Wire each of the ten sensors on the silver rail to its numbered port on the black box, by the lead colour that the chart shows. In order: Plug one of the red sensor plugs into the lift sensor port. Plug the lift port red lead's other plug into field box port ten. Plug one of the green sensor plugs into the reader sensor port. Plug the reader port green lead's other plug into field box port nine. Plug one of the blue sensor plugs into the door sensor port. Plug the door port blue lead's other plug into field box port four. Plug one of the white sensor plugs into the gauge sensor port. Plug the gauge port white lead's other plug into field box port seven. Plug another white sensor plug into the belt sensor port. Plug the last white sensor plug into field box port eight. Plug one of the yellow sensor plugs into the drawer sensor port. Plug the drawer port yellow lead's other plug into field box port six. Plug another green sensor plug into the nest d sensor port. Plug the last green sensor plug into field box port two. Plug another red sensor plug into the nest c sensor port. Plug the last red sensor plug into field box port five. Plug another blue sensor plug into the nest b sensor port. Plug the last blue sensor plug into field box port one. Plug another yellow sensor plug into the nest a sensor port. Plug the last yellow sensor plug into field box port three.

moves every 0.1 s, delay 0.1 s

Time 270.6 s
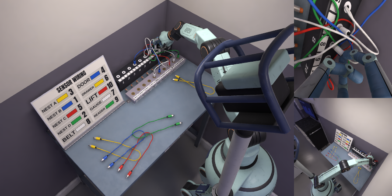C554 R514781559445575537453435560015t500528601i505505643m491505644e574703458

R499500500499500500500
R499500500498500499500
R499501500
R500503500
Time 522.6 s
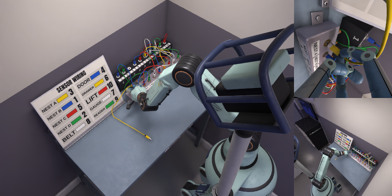C554 R479796480462550578481413546014t500528600i507497641m492497641e540688416

R500506500
R500507500
R501508499
R501509499
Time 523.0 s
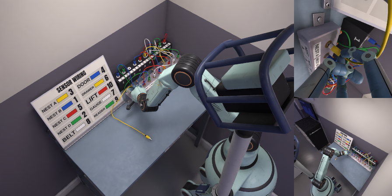C554 R479798480462550578481413546013t500528600i507499641m492500641e539689416

R501510499
R500510499
R500511499
R500511500
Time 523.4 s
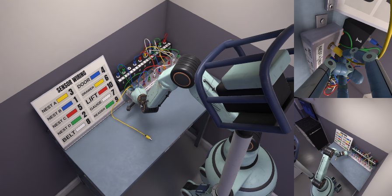C554 R480799480462549578482413546014t500528600i507503642m492503642e538690416

R501510500
R500512500
R500513500
R500514500t500500501
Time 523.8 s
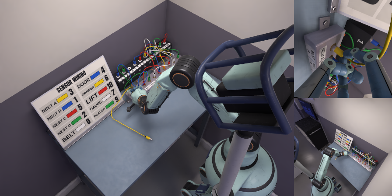C554 R480801479462549579482413545015t500528600i508505642m492505642e537691417

Rt500500502
hold
R500512502
hold
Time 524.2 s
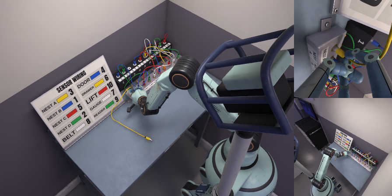C554 R480801479462548579482412545018t500528602i508508643m492508642e536692417

hold
R500511502
R500508503
R499504503
